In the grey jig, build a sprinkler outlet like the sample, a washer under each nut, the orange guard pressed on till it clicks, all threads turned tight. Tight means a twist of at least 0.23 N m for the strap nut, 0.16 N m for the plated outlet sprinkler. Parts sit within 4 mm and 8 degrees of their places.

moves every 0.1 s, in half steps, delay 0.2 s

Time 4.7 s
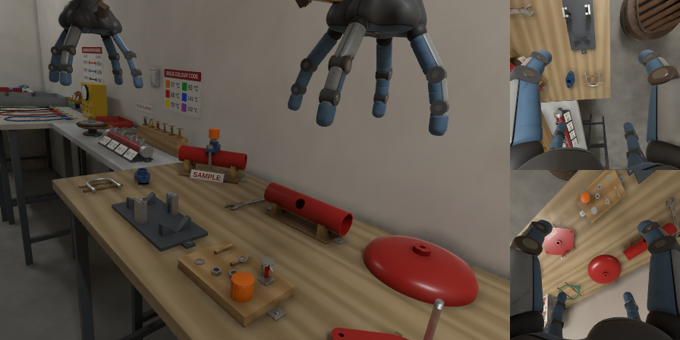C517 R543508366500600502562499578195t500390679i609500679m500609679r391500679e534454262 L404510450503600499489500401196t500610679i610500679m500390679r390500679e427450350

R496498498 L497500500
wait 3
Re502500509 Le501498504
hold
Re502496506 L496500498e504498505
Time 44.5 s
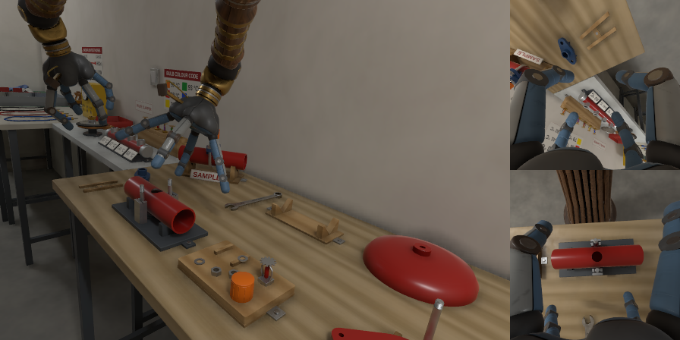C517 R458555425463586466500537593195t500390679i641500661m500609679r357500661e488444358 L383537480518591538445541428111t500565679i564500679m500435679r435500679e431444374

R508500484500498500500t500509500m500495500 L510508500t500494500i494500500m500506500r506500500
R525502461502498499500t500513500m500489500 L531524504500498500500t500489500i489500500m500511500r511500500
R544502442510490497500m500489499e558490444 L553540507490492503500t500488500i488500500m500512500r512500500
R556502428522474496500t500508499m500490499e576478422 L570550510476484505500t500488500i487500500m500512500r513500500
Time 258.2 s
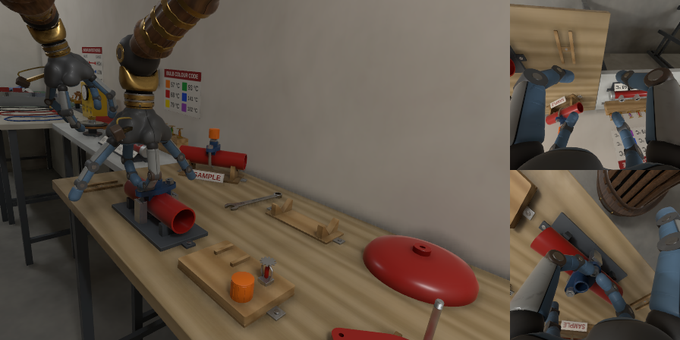C517 R444565413500600500439500579011t500485662i632500668m501515662r367500668e500445341 L383538480518591538402519501110t500565679i564500679m500435679r435500678e414463360

R500500500502568499500t500507495i494500503r505500503
R500500500502526499500t500508494i494500503m499490493r506500503
Ri493500503r507500503
hold
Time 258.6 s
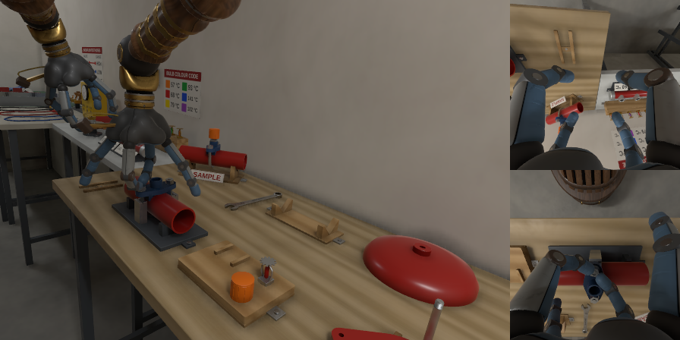C517 R444565414500600500506500600010t500485663i624500673m501515662r374500672e496455332 L383538480518591538402519501110t500565679i564500679m500435679r435500678e414463360

Rt500507495i497500502m499491494r504500502
Rt500503498i501500500m500496498r499500500
R500500500499496498500t500499500i503500499m500501500r497500499
R499500498499462498500
R499500498500418500500t500498500m500503500r498500499e519456535
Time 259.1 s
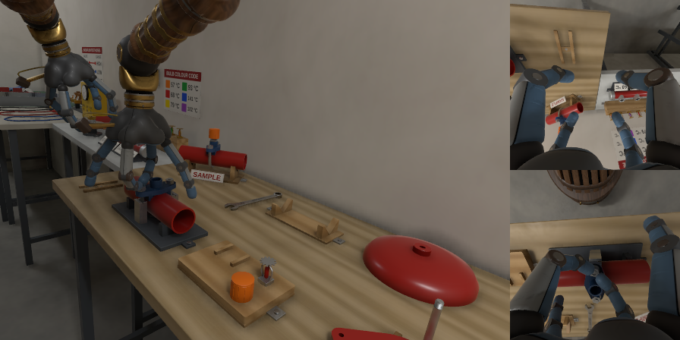C517 R444565414500600500508500600010t500485663i618500676m501515662r381500676e496456332 L383538480518591538402519501110t500565679i564500679m500435679r435500678e414463360

R500500497501396502500t500497500m500503500
R498498497500392500500t500496500m500504500e518444547
R498498497498394501500t500496500m500502500
R499498498498396501500i508500495m500502501r492500495e506446548
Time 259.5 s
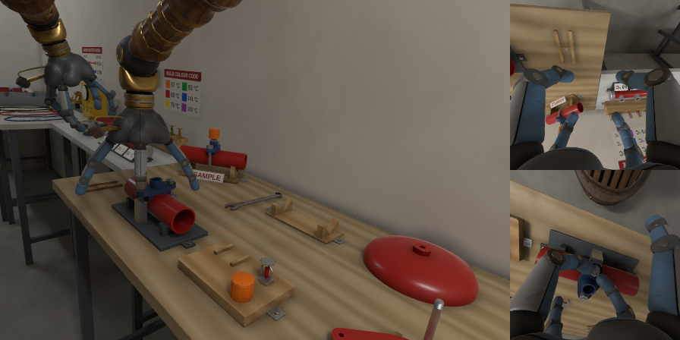C517 R444565413500600500457500590015t500483663i620500675m501518662r378500674e499448338 L384538480518591538402519501110t500565679i564500679m500435679r435500678e414463360

R500498497500398500500i517500490r484500490
R500498497500400500500i518500488r484500489e500452543
R499498498498428501500i514500490r487500490
R500498500498468501500i510500492r490500493
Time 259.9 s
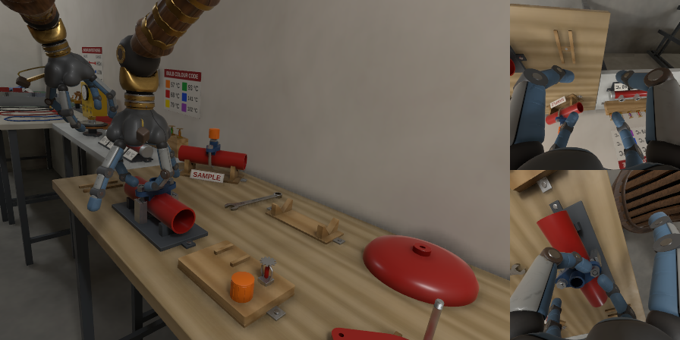C517 R445565413501600500405501531021t500479663i628500670m501520662r371500670e501436349 L384538480518591538402519501110t500565679i564500679m500435679r435500678e414463360

R499498498500492500500
Ri504500497m499501501r496500497
hold
hold
